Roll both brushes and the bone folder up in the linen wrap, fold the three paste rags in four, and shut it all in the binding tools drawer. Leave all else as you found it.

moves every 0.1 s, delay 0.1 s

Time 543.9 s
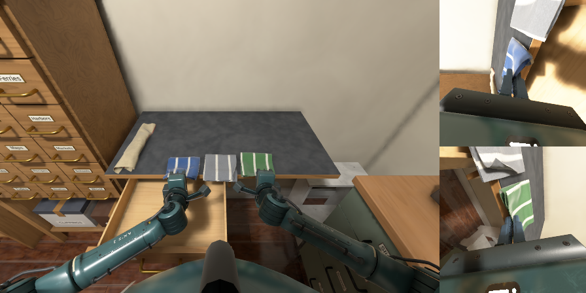C543 R536627358505546588503411546005e594602265 L466625358492534594503594466005e409605263 E500542

hold
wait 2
R500496497497500500500 L500496499497500500505
R500490495494500500500 L500491497493500500500
R500485495493500500500 L500487495492500499500
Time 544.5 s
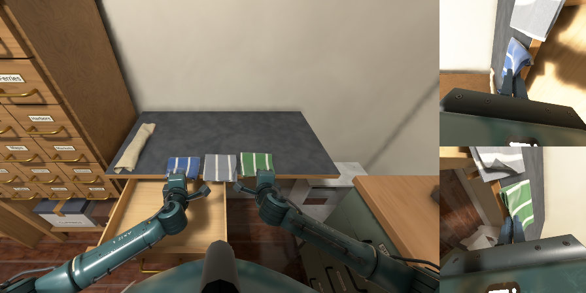C543 R536626357505548588502412548005e594601265 L466625358492535593503594465004e409605263 E500542

R500484495493500501500 L500487495492500499500
R500485495494500501500 L500487495492500499500
R500485495494500500500 L500488495492500500500
R500486493494500500500 L500489493491501500500
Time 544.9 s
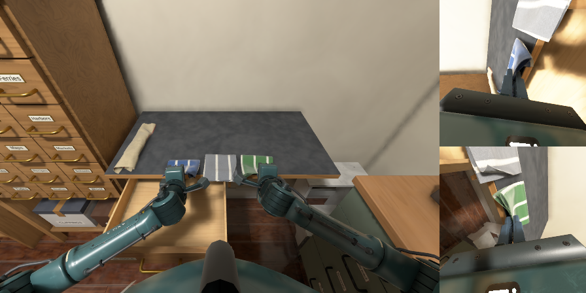C543 R536620355504556583503417556005e595599268 L466619356493546588504589454004e408604265 E500542

R499487491493500500500 L499488491490501499500
R498488491493500500500 L498488490490501499500
R498489491493500500500e501494508 L498489490490501499500
R498489490494499501500e501494508 L498489490490501500500
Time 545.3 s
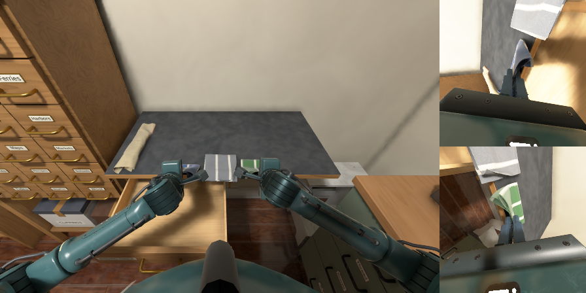C543 R535614352504564577503423564005e595598271 L466615352494558581504582442004e407602268 E500542

R498488490494499501500 L499489490490500500500
R499488490493500500500 L499488490490500499500
R498489490493500500500 L498489490490501499500
R493493489494499500500 L495492490491501500500
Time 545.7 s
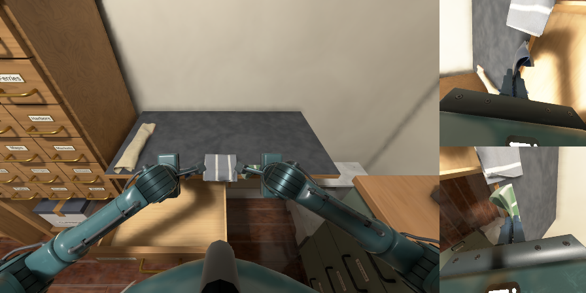C543 R535610347503571571503429571005e595596275 L465610348495569572504572431004e407600272 E500542

R489496489494499500500 L492496489493501500500
R487498488494499500500 L490498488494501500500
R486498488494500500500 L489499488494501500500
R487498488494500500500 L490499488493501500500
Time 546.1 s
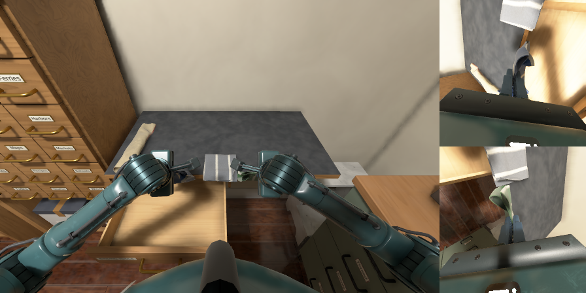C543 R531607343502577564502436577005e592596278 L462607343497576564503564424004e406598273 E500542

R487498488493499501500 L490499488493501500500
R487498488493499501500 L490499488494501499500
R486498488494499500500 L490499488494501499500
R484499491496499500500 L488500491496501500500
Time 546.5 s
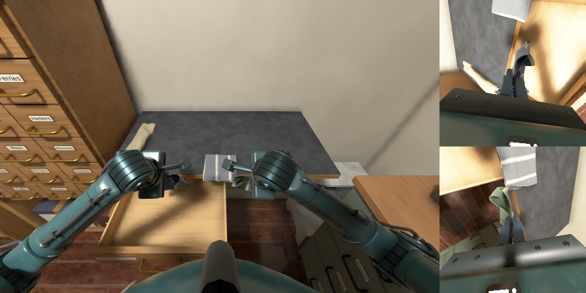C543 R525607338501582557502443582005e586597281 L458607338498582557502557418004e402597272 E500542

R482501495498500500500 L486500495497501500500
R481501497498500500500 L485501497
R480501496 L485502497498500500500
R480501496498499500500 L485502496
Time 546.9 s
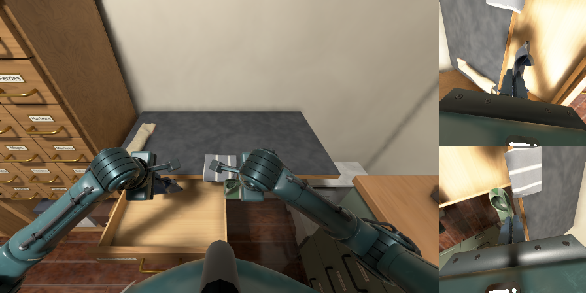C543 R518607335501585553501447585005e579598284 L452607335500585553501553415004e397595269 E500542

R480502496 L486501496498501500500
R480501497499500500500 L485501497
R480501497499500500500 L485501497498501500500
R480501496498499500500 L485502497
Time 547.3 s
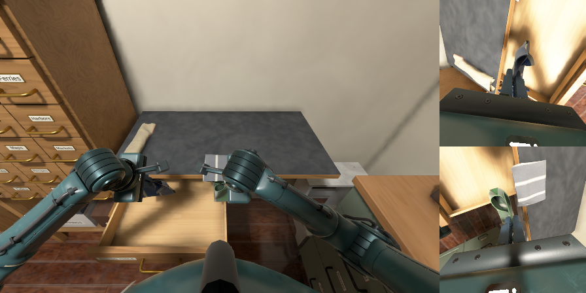C543 R510607333501586552501448586005e571598286 L446607334500586551501551414004e392593265 E500542

R480501496 L485502497498500501500
R481501496498500500500 L485501497
R481502497498500500500 L485502496498501500500
R480504497 L484504497
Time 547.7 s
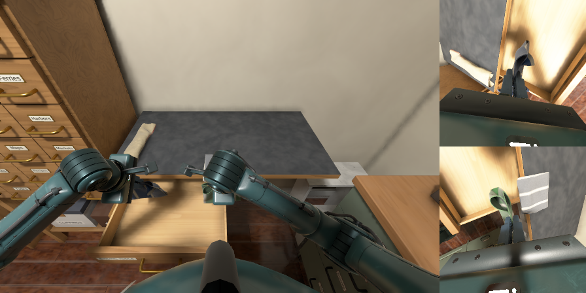C543 R502608332501587549500451587005e564598288 L440608333500587549500549413004e387590261 E500542

R480506498499500501500 L485507498498500500500
R480507498498500501500 L485508498498500500500
R480508498498500500500 L485508498498500500500
R480508498498499500500 L485508498
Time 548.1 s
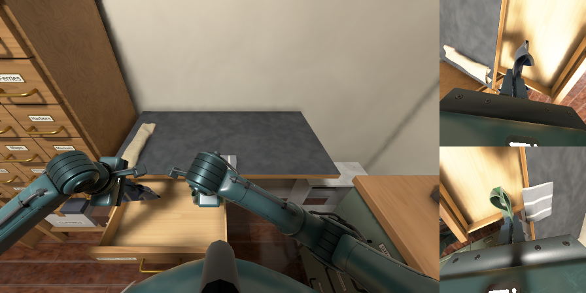C543 R493610331500588547501453588005e557598288 L433610331500588547500547412004e383586256 E500542

R482507498 L486507499499500500500
R489504499499500500500 L491505499
hold
R500500500
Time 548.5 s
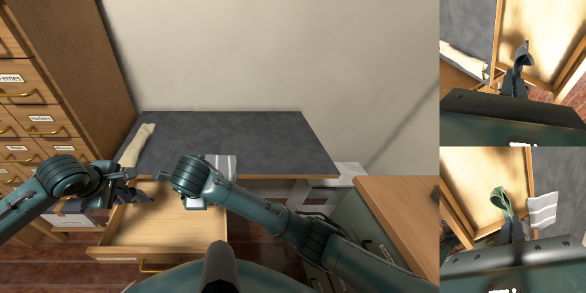C543 R486613330500589545500455589005e551598288 L428613331500589546500546411004e379584251 E500542

hold
hold
hold
hold
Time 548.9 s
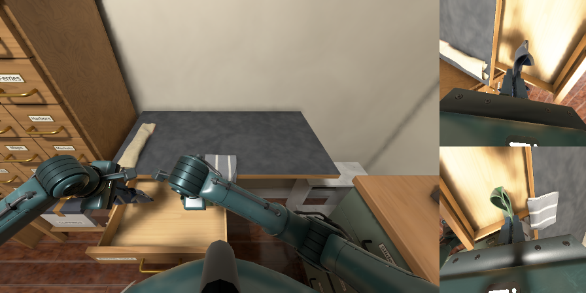C543 R486613330500589545500455589005e551598288 L428613331500589546500546411004e379584251 E500542

hold
hold
hold
hold
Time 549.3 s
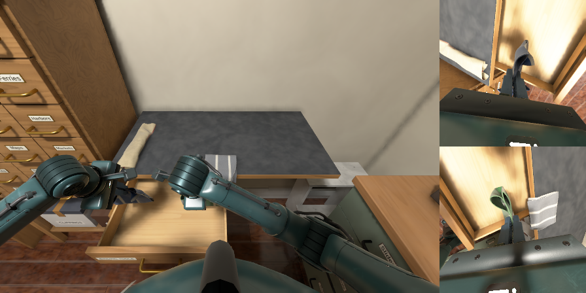C543 R486613330500589545500455589005e551598288 L428613331500589546500546411004e379584251 E500542

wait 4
R501506503 L500506502
R501512506501500500500 L500512505
R502515507 L500514507
R502514507501500500500 L499513508501500500500
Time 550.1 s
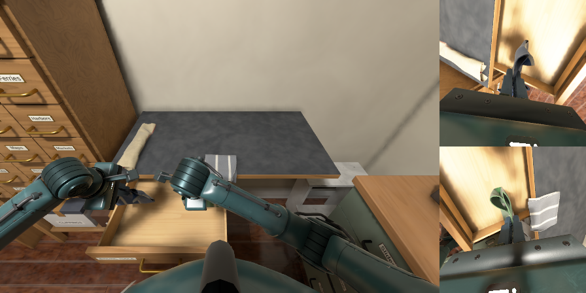C543 R487616332500589546500454589005e551598288 L428616332500589546500546411004e380584251 E500542

R502514507 L499514507
R501514507 L499515507501500500500
R501515505 L500515506
R501516504 L500515505
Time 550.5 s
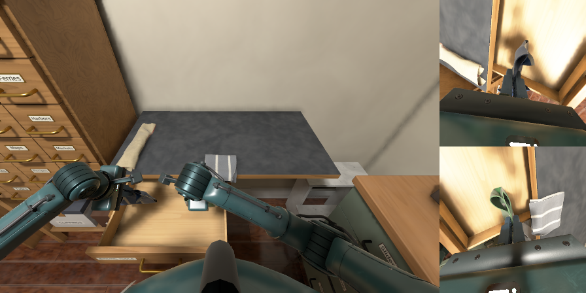C543 R487622335500588547500453588005e553599287 L428622335500588547500547412004e382586251 E500542

R500517504501500500500 L500516504
R500516504 L500516503
R500514500499500500500 L500515499
R500512495 L500512495499500500500
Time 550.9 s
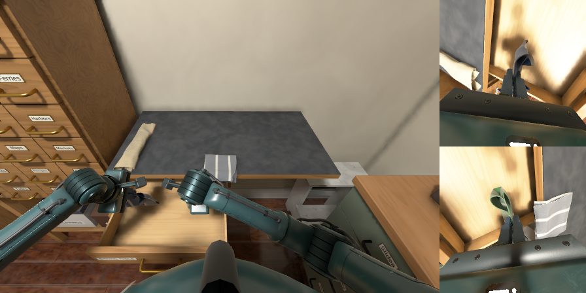C543 R487629337500588547500453588005e554601285 L428629337500588547500547412004e383589251 E500542

R500510493498500500500 L500510494498500500500
R500510493 L500510494498500500500
R500510494498500500500 L500511494498500500500
R500511494498500500500 L500511494498500500500
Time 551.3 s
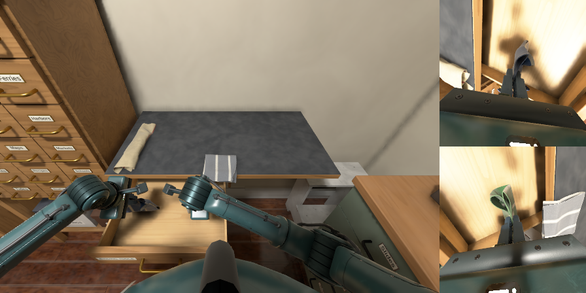C543 R487634334501589545500455589005e555602283 L428634334500589545500545411004e383589249 E500542

R500511494498500500500 L500510494498500500500
R500511493498500500500 L500510493498500500500
R500510491497500500500 L500510491497500500500e502503495
R500510490496500500500 L500511489496500500500
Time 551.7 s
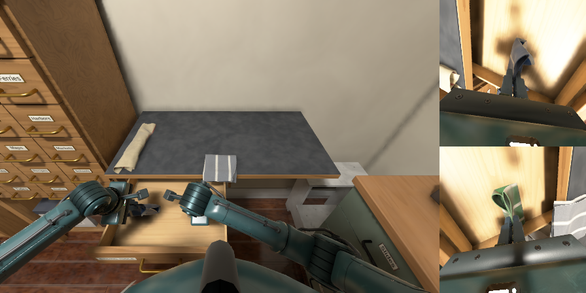C543 R487638331500591542501458591005e555603281 L428638332500591542500542409004e383590248 E500542

R500510489496500500500 L500510489496500500500
R500510489496500500500 L500510489496500500500
R500509489496500500500 L500510489496500500500
R500509489496500500500 L500510489495500500500
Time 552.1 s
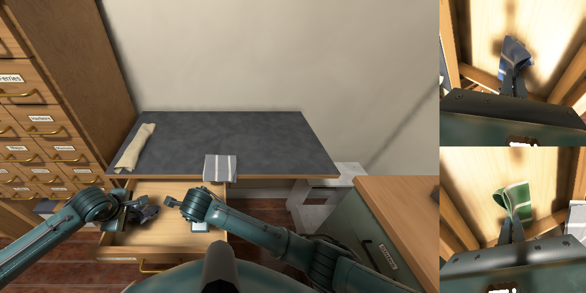C543 R487642327500593537501463593005e555605279 L428642327500593537500537407004e384590246 E500542

R500509488495500500500 L500508488495500500500
R500508487495500500500 L500507487495500500500
R500506486495500500500 L500506486495500500500
R500505487495500500500 L500506487495500500500
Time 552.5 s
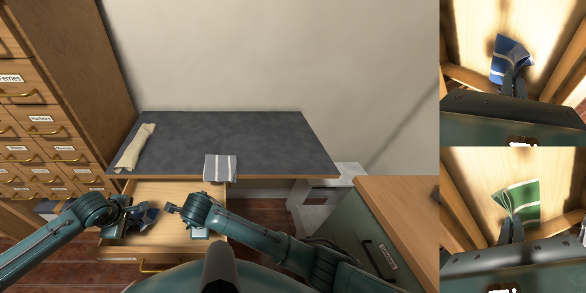C543 R487646322500595531501469595005e555606277 L428646322500595531500531405004e383590244 E500542

R500505489496500500500 L500505489496500500500
R500504491497500500500 L500504491497500500500
R500503491498500500500 L500503492498500500500
R500503492498500500500 L500503492498500500500
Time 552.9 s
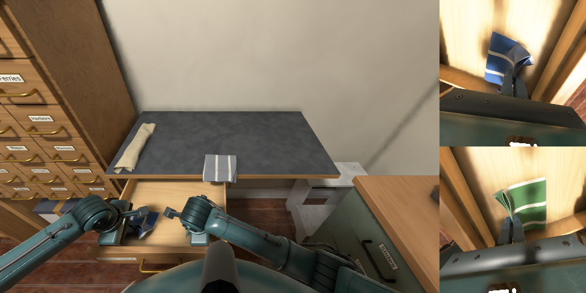C543 R487648317500597526501474597005e555607275 L428648318500597526500526403004e383590243 E500542

R500502495
R500501498499500500500
L500500500
hold
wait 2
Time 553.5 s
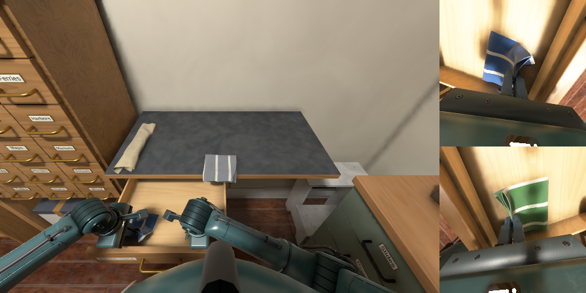C543 R487648316500597524501476597005e555608274 L428648316500597524500524403004e382589242 E500542

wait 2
R500501499500500500523 L500501499500500500524
R500502498 L500502498
R500502498 L500502498
R500501499
hold
